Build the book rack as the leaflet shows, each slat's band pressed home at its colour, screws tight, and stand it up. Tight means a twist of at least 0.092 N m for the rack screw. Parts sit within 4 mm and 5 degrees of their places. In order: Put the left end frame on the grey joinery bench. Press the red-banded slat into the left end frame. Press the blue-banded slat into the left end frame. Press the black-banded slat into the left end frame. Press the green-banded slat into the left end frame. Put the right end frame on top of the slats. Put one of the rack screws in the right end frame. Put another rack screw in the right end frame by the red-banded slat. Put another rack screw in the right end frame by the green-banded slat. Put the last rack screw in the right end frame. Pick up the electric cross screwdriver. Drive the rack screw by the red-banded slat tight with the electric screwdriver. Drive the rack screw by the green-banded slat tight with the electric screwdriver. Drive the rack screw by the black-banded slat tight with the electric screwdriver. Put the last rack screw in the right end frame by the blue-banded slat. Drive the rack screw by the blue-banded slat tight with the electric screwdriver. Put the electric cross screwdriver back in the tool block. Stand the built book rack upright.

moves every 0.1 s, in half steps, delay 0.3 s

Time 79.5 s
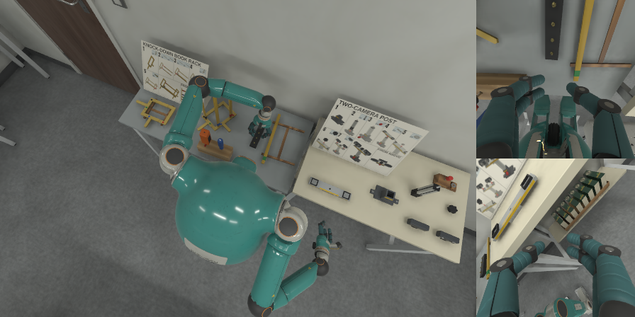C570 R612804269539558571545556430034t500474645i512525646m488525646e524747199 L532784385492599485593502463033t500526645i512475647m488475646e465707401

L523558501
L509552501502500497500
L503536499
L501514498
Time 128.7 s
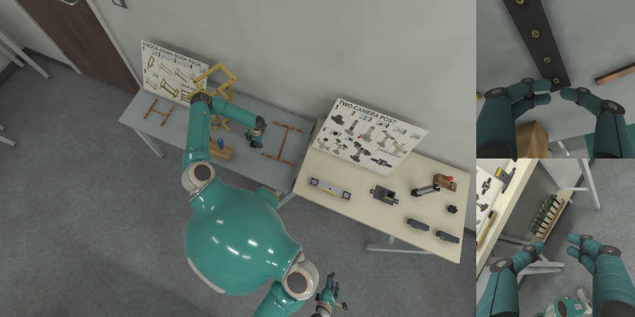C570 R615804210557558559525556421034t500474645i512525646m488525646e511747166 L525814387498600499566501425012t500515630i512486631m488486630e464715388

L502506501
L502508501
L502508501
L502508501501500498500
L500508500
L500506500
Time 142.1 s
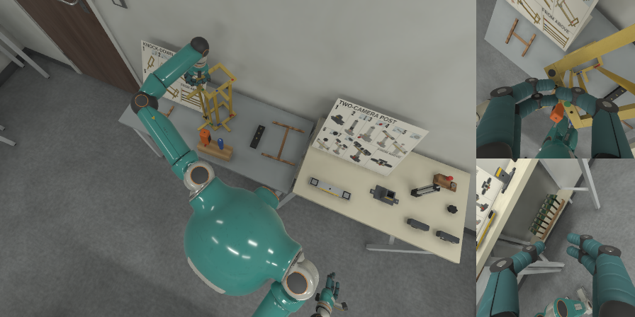C570 R615804210557558559525556421034t500474645i512525646m488525646e511747166 L454733427481598504596518521000t500508630i512491632m488497628e418684368

Lt500499500i500503498
Lt500501500i500499500m500499500
Lt500502500i500498500m500498500
Lt500504500i500496500m500496500
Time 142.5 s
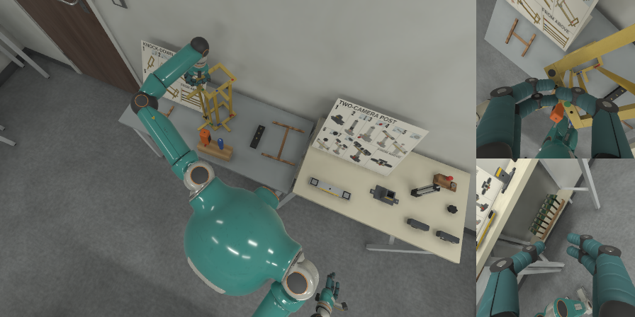C570 R615804210557558559525556421034t500474645i512525646m488525646e511747166 L454733427481598504596518521000t500508630i512491632m488497628e418684368

Lt500505500i500495500m500495500
Lt500505500m500492502
Li500499499
Li500500499m500495502
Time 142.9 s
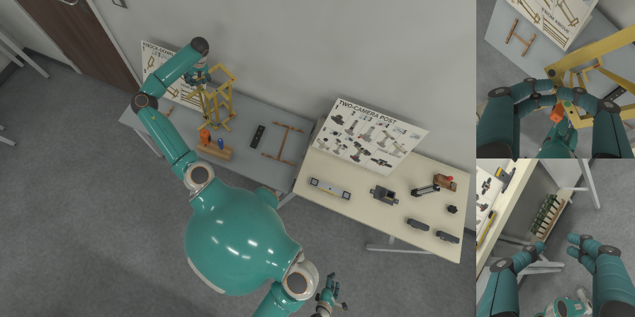C570 R615804210557558559525556421034t500474645i512525646m488525646e511747166 L454733427481598504596518521003t500511630i512488632m488494628e418684368

hold
hold
hold
L500482500m500499500
L503462499
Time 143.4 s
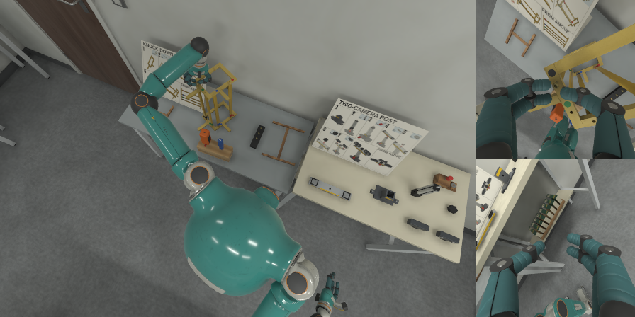C570 R615804210557558559525556421034t500474645i512525646m488525646e511747166 L454733427481598504596518521011t500515630i512486631m488487630e418684368

L515454496501502498500
L531458490502508497500
L560476480503514495500
L587494472506520495500
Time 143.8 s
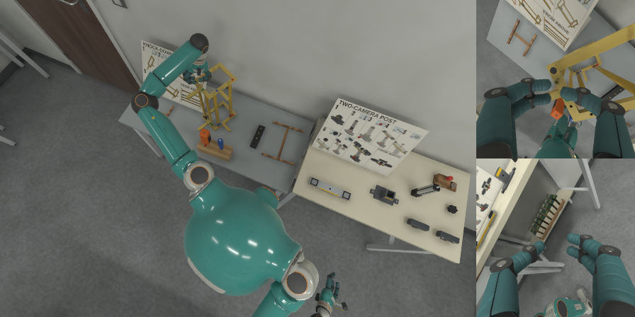C570 R615804210557558559525556421034t500474645i512525646m488525646e511747166 L454728427481598504596518520012t500515630i512486631m488486630e419684368

L600504471507522493500
L603506474508522491500
L605510478510520490500e534494518
L605512485513518492500
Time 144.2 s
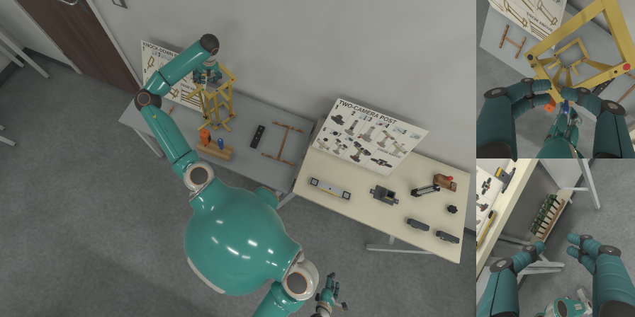C570 R615804210557558559525556421034t500474645i512525646m488525646e511747166 L469723423485598510599514509012t500515630i512486631m488486630e422683370

L602514497517514492500
L599524508522512493500
L594542511523512499500
L584560509520512506500
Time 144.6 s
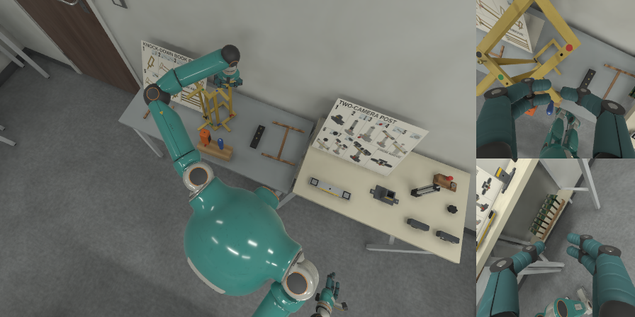C570 R615804210557558559525556421034t500474645i512525646m488525646e511747166 L493726419493598520600508496012t500515630i512486631m488486630e430682374

L568578500514514512500
L550590491510512514500e551524521
L534598482505510513500e546526517
L526598477502506511500e540534516
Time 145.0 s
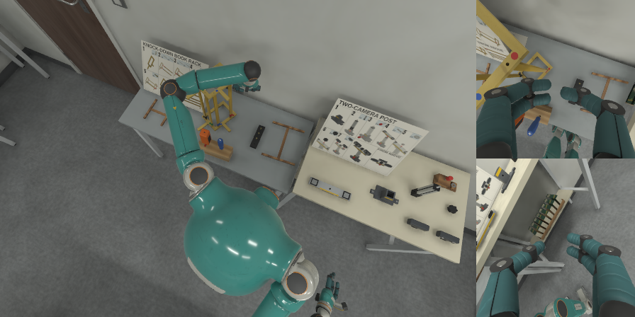C570 R615804210557558558525556421034t500474645i512525646m488525646e511747166 L513736422494593535599511488012t500515630i512486631m488486630e443685381

L519600472e534540514
L517600468499500502500e523560513
L514598466494500498500e509596511
L515600464488500496500e504610505
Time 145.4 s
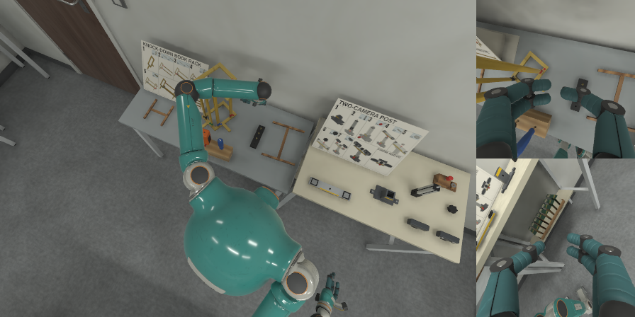C570 R615804210557558559525556421034t500474645i512525646m488525646e511747166 L520758418487591539596521482012t500515630i512486631m488486630e454692385

L513598463483504496500e504586501
L516592460477508494500
L517582458473512494500
L516568463471516492500
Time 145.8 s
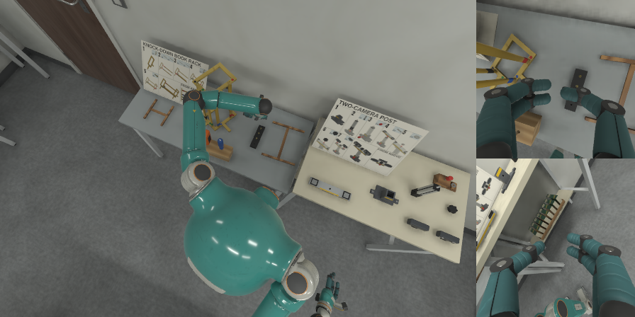C570 R615804210557558559525556421034t500474645i512525646m488525646e511747166 L524780410488594533596519481012t500515630i512486631m488486630e457710388

L514560466468516493500
L512556469470516494500
L510552475479512495500
L506550480485508497500
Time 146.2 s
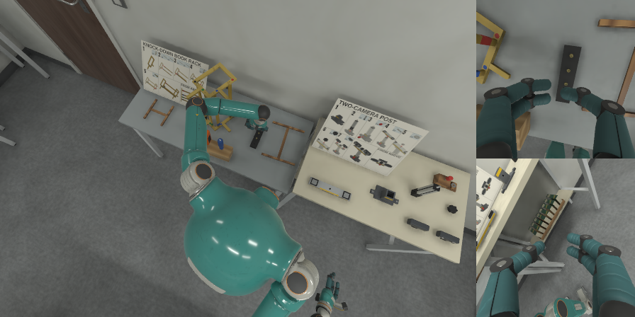C570 R615804210557558559525556421034t500474645i512525646m488525646e511747166 L527798401495599514594509468012t500515630i512486631m488486630e458721387

L502546489
L501540496
L500524500
hold
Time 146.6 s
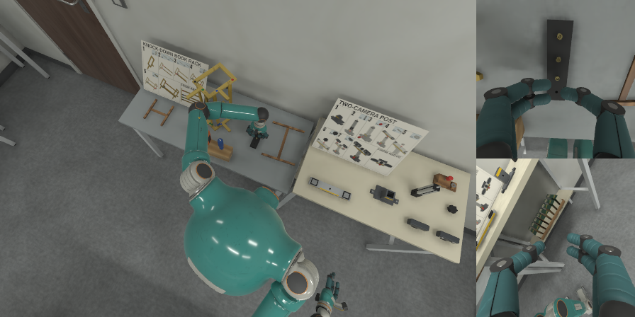C570 R615804210557558559525556421034t500474645i512525646m488525646e511747166 L529809395498600499592501460012t500515630i512486631m488486630e460728386

hold
L500500500
hold
hold
L501502498
